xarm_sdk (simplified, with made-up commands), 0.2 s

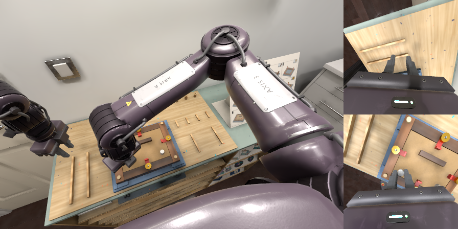R 375 67 109, 22 13 -97, 50 -87 0, 17. L 486 267 117, 0 0 -100, 94 -33 0, 28. Base. Camera 127 -24 632, 58 -22 -78, -35 -94 0
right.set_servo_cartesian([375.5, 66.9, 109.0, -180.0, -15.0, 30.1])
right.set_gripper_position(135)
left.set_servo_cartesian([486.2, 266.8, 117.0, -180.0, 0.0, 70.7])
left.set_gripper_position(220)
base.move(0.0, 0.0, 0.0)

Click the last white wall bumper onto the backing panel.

right.set_servo_cartesian([375.1, 66.0, 109.3, -179.9, -15.1, 30.1])
right.set_gripper_position(0)
left.set_servo_cartesian([486.2, 266.8, 116.9, -179.9, 0.0, 70.7])
base.move(0.1, -0.1, 0.0)
